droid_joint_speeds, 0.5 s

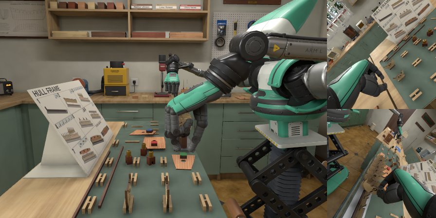R joints 85 57 -62 97 118 -84 -51, 469 -171 167, -2 6 -100, -4 100 6, 0, tips 15 40 124, 17 54 125, 7 45 63, -10 42 56, -22 41 51. L joints 58 109 -47 100 107 -56 -8, 432 534 174, 1 1 -100, -100 5 -1, 4, tips 15 -33 124, 15 -61 126, 7 -44 74, -10 -40 66, -22 -39 59. Torso joints 241. Base. Camera 442 970 335, 8 -98 -19, -100 -8 1

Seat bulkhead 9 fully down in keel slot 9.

[-0.02, 0.01, 0.00, -0.01, 0.00, -0.01, -0.04, 1.00, 0.000, 0.000, 0.000, 0.000, 0.000, 0.000, 0.000, 0.000, 0.000, 0.000, 0.000, 0.000, 0.000, 0.000, 0.000, 0.00, 0.00, 0.00, 0.00, 0.00, 0.00, 0.00, 0.96, 0.000, 0.000, 0.000, 0.000, 0.000, 0.000, 0.000, 0.000, 0.000, 0.000, 0.000, 0.000, 0.000, 0.000, 0.000, 0.000, 0.000, 0.000, 0.000]
